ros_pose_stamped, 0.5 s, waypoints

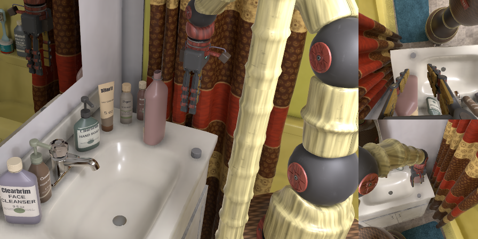R 564 107 219, -1 0 -100, -85 53 1, 54. Camera -502 430 901, 80 -22 -56, -21 -97 8
pose: {position: {x: 0.5639, y: 0.1075, z: 0.2194}, orientation: {x: 0.483, y: -0.876, z: -0.002, w: 0.003}}
gripper: {position: 0.0540}

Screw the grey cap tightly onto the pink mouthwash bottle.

pose: {position: {x: 0.5752, y: 0.0697, z: 0.0680}, orientation: {x: 0.682, y: -0.731, z: 0.001, w: 0.000}}
